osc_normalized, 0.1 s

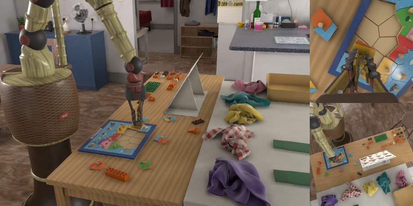R 549 169 80, 1 0 -100, -60 -80 0, 9. Base. Camera 1470 -808 725, -59 71 -38, 78 63 -3

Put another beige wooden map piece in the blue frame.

[-0.063, -0.013, -0.029, -0.001, 0.001, -0.073, 1.00, 0.000, 0.000, 0.000]
